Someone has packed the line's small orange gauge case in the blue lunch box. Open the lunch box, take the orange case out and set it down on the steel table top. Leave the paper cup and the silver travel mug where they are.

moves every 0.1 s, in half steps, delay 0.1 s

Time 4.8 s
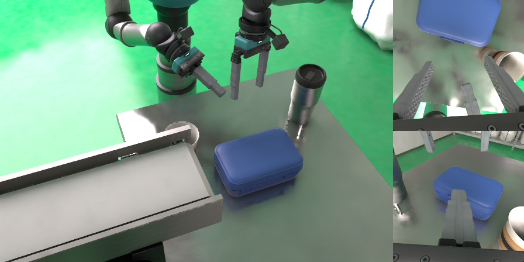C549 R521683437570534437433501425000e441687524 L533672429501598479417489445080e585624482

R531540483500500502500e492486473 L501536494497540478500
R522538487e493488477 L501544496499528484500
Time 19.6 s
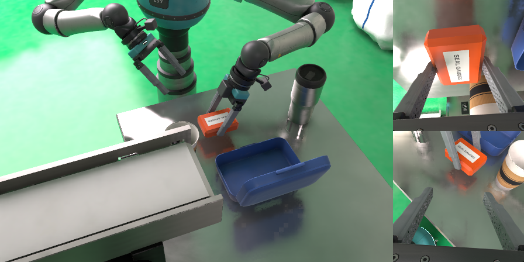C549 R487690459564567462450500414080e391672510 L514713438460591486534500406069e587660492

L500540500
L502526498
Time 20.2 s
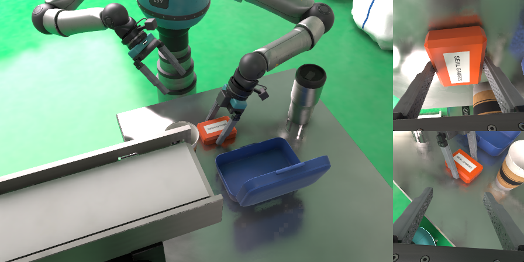C549 R487691459564567462450500414080e391672510 L514720438460591486534500406080e587661492

hold
hold
hold
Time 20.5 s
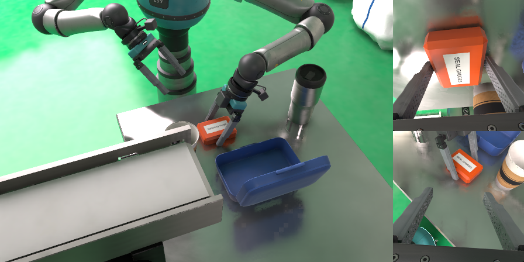C549 R486690459564567462450500414080e391672510 L514720438461591486534500406080e587661492

L507482503
L513462503
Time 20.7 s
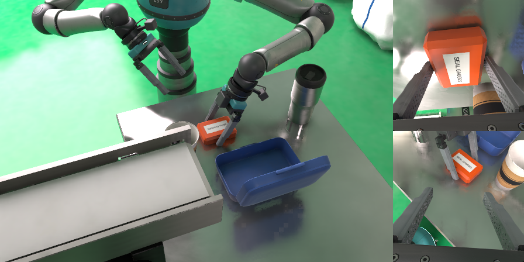C549 R486690459564567462450500414080e391672510 L514718438461591485534500406080e587661493

L520438500500506498500
L529422490496514493500
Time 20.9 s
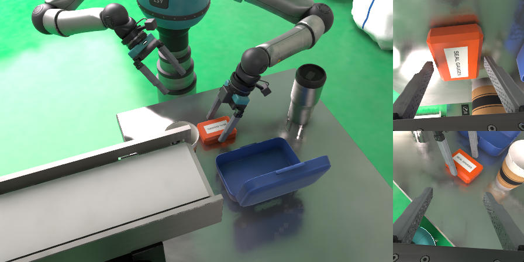C549 R487690459564567462450500414080e391672510 L516712438461591486532499405080e587662494

L533422471492528483500
L536428449491542475500
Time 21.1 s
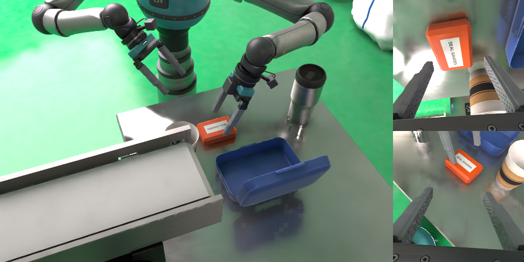C549 R487690459564567462450500414080e391672510 L520703436465593487523495403080e587658491

L536432437488550472500
L537434435486552470500
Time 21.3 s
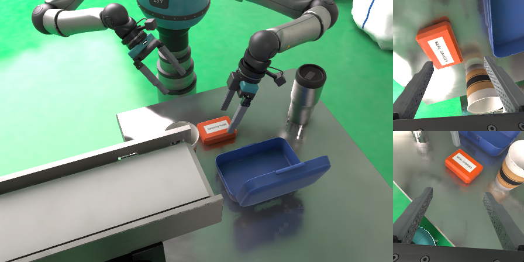C549 R486690459564567462450500414080e391672510 L525694427474596489498488401080e586649484

L539438434486552470500
L538442431488552470500
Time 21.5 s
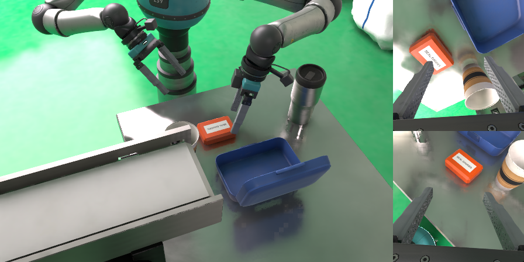C549 R487690459564567462450500414080e391672510 L528689422480597488483485403080e584639479

L540450428488552470500
L542456426486552470500e467444468
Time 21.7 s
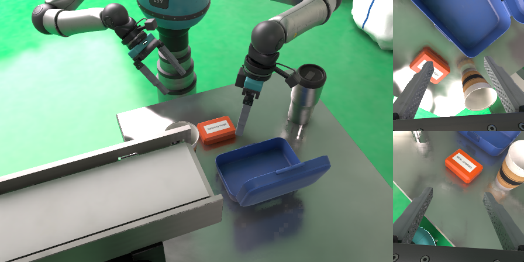C549 R486690459564567462450500414080e391672510 L533683414489599487462484409080e580630475

L543462423486552470500e467460470
L545466421486552470500e465462471
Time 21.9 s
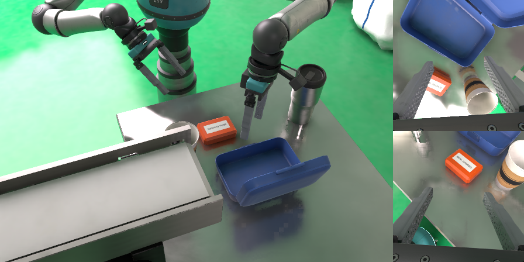C549 R487690459564567462450500414080e391672510 L538679405497599483444484419080e576625472

L544470419486550470500
L546476419486550470500
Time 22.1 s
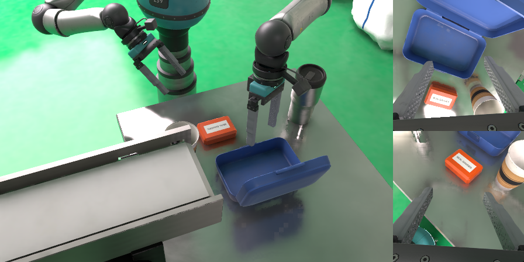C549 R486690459564567462450500414080e391672510 L542676396504598478428488432080e572621469

L545478421486550472500
L542480426486546474500
